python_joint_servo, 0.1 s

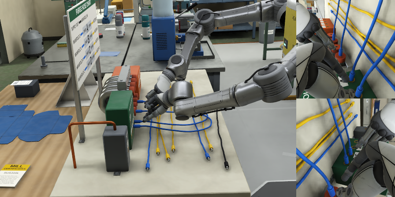R joints 83 26 -108 75 0 -18 43, 778 88 82, 76 -3 -65, 1 100 -4, 6, tips 16 35 135, 17 66 135, 7 47 80, -11 44 71. L joints 54 57 -72 74 -49 18 58, 779 239 81, 77 2 -64, 0 100 4, 6, tips 16 -35 134, 17 -67 135, 7 -47 80, -11 -44 71. Torso joints 766. Base. Camera 703 1628 724, 4 -93 -37, -100 -2 -5
right.servo_j([1.441, 0.455, -1.888, 1.309, -0.007, -0.306, 0.743])
right.gripper.move(0.006)
right.move_thumb(0.016, 0.035, 0.135)
right.move_index(0.017, 0.066, 0.135)
right.move_middle(0.007, 0.047, 0.080)
right.move_ring(-0.011, 0.044, 0.071)
left.servo_j([0.947, 1.000, -1.255, 1.295, -0.862, 0.306, 1.011])
left.gripper.move(0.006)
left.move_thumb(0.016, -0.035, 0.134)
left.move_index(0.017, -0.067, 0.135)
left.move_middle(0.007, -0.047, 0.080)
left.move_ring(-0.011, -0.044, 0.071)
torso.move(0.766)
base.move(0.000, 0.000, 0.000)

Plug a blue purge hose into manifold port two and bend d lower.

right.servo_j([1.468, 0.471, -1.902, 1.403, 0.023, -0.423, 0.777])
right.move_index(0.017, 0.067, 0.136)
right.move_ring(-0.011, 0.043, 0.071)
left.servo_j([0.948, 1.002, -1.256, 1.297, -0.863, 0.305, 1.012])
left.move_index(0.016, -0.067, 0.135)
left.move_middle(0.007, -0.047, 0.079)
left.move_ring(-0.011, -0.044, 0.072)
